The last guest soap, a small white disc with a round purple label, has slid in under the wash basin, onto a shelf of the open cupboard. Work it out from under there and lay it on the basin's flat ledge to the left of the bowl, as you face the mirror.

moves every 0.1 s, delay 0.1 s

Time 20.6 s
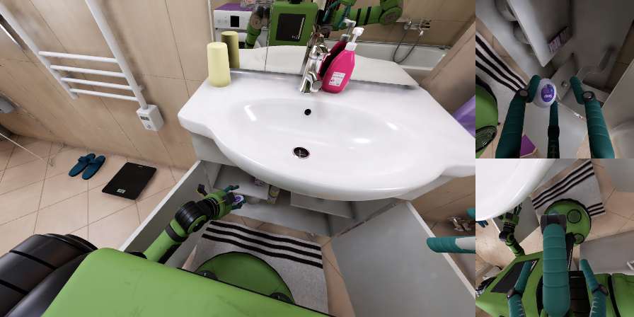C550 R564549256478596519596525486102e627537218 L499640319553563557499433575056e422622237

R500477500e500474497 L500477500e500471498
R500483500e501480496 L500483500e500476498
hold
hold
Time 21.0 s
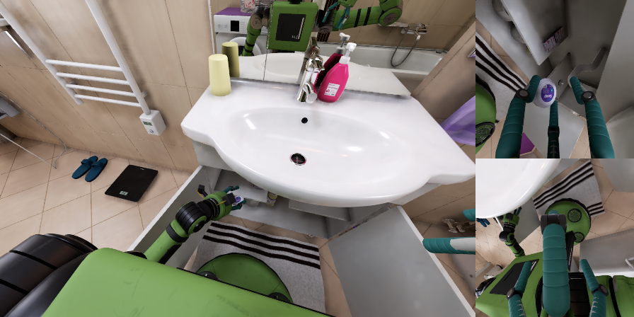C550 R564550256478596520596525486102e627537218 L499642319553563557499433575056e422621237

hold
hold
hold
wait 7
L483485503499505498500
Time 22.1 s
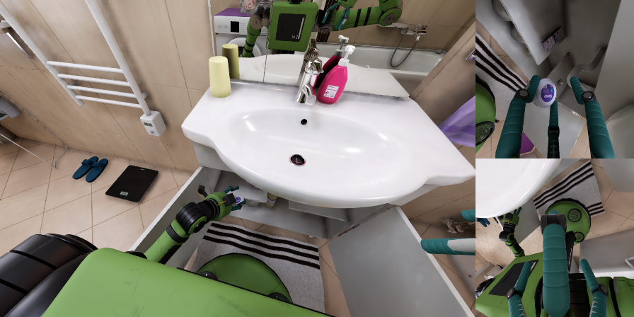C550 R564551256478596520596525486102e627537217 L499642319553563557499433575056e422620237

L467470505497509495500
L453456507496513494500
L449450506495515494500e420447535
L451446506496514495500
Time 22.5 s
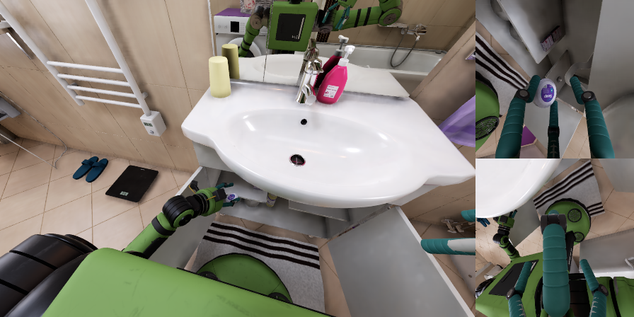C550 R564551256478596520596525486102e627537217 L491636321559562552502435576056e410615242

L453443505497513496500
L456440504498512497500e447434516
L459438503499511498500e460442509
L463435502501510500500e472453505
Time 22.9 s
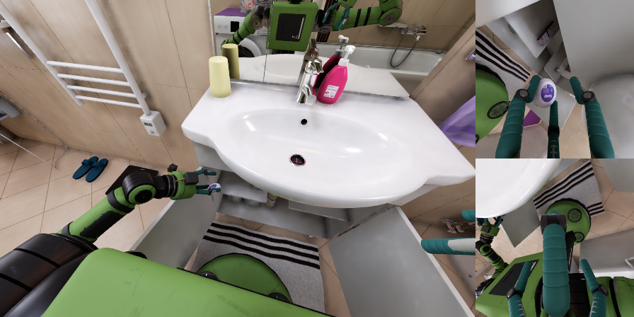C550 R564551256478596520596525486102e627537217 L476619323568561541510438578056e388596250

L467433502502509503500e481466507
L472431502503507506500e486470514
L476430503504505508500
L482429506506503511500
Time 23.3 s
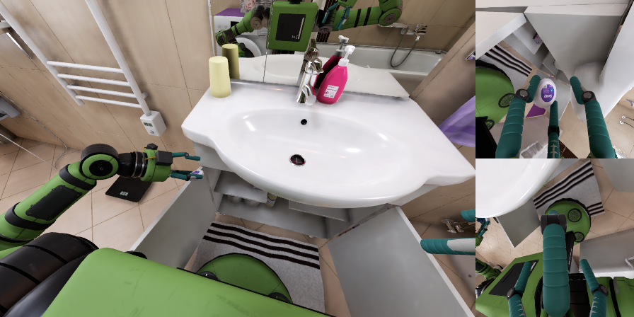C550 R564551256478596519596525486102e627537217 L465598324570562535519437575056e381583253

L489429511508501514500
L497431520510499516500
L505435529513497516500
L513445542515495514500
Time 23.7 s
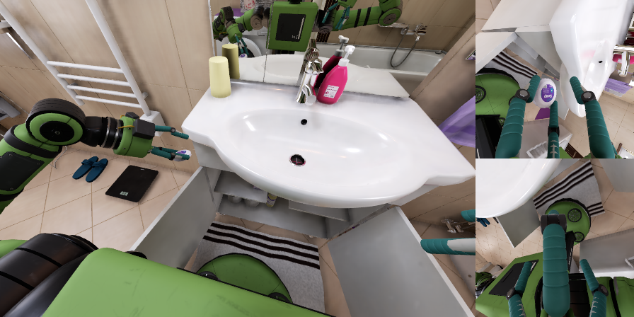C550 R564551256478596520596525486102e627537217 L460577326562568538529435570056e377568263

L519457553517495511500
L523472562517495508500e519420531
L525485568517496505500
L527497569516497502500
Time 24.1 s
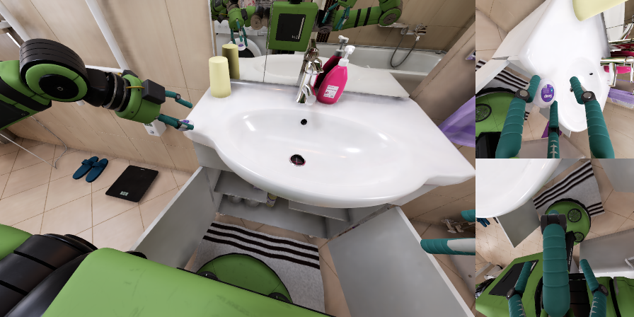C550 R564551256478596520596525486102e627536217 L465562341550569552535429561056e379539274

L527508567514497500500
L525518558511498499500
L521525547508499499500
L514528530
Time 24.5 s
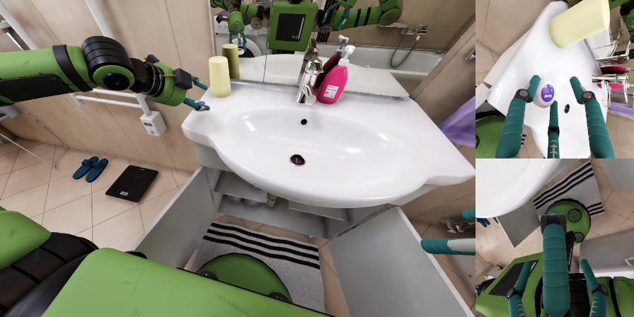C550 R564551256478596520596525486102e627536217 L473562361547562563535421551056e389524285

L507528516
L501522506
L499514502
hold
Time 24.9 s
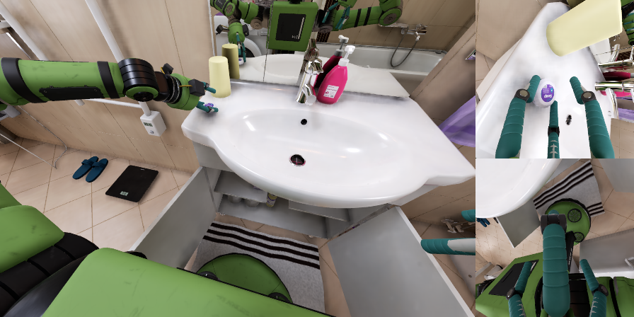C550 R564551256478596520596525486102e627536217 L477570369547559566534419548056e394523291

hold
L500502500
hold
hold
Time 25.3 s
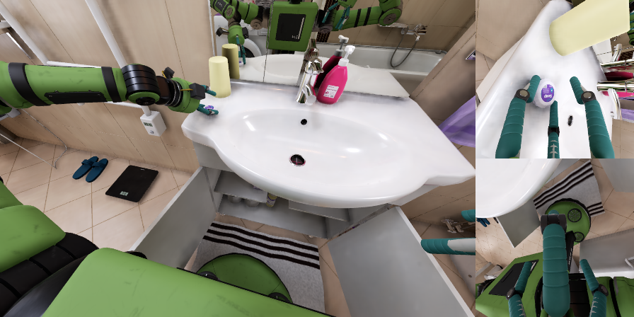C550 R564551256478596520596525486102e627537217 L477571369547559566534419548056e394524292

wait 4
L500500500500500500520
L500499500
hold
L499497500
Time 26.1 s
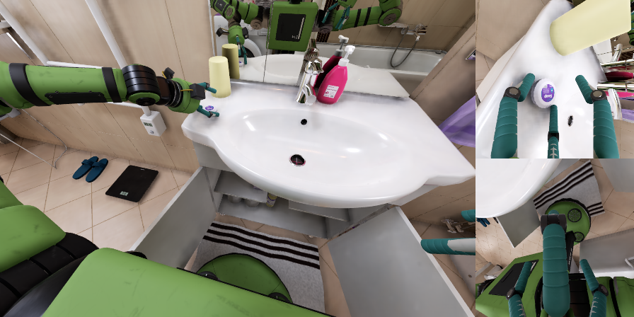C550 R564551256478596520596525486102e627537217 L477571369547559566534419548076e394524292

L498493498
L495486494500500500516
L487474482e483505480
L479462470501500500516
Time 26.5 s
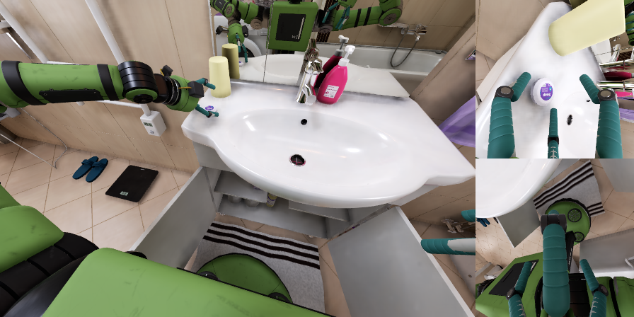C550 R564551256478596519596525486102e627537217 L476569368547559566534419548092e393524291

L471455459
L468454454500500500500
L470459455
L474467460
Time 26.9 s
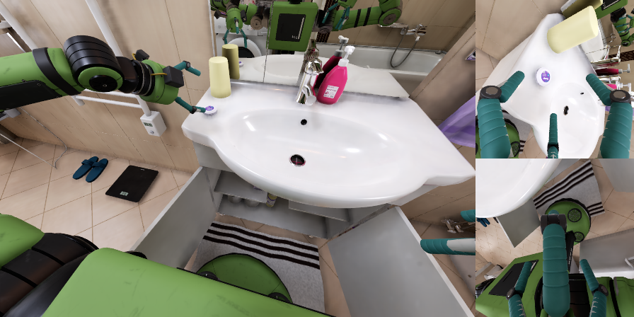C550 R565551256478596519596525486102e627537217 L467556357547558567534418547102e384529280

L482479472
L490489484
hold
L499499498
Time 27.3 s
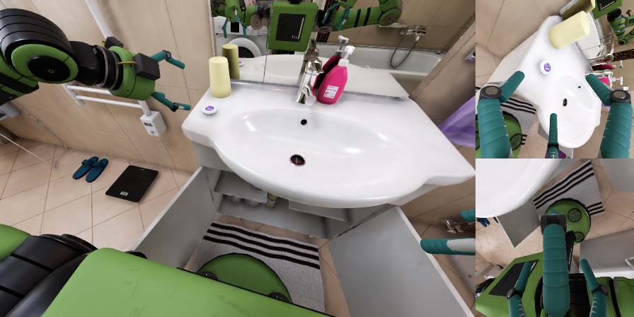C550 R565551256478596519596525486102e627537217 L462549348547558566534419547102e379538274

hold
hold
hold
hold
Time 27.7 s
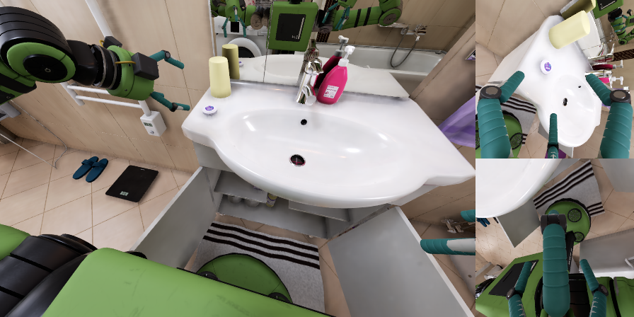C550 R564551256478596520596525486102e627537217 L462549348547558566534419547102e379538274

hold
hold
hold
hold
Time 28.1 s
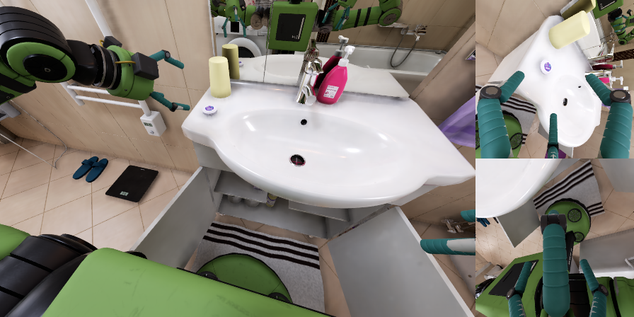C550 R564551256478596520596525486102e627537217 L461549348547558566534419547102e379538274

done
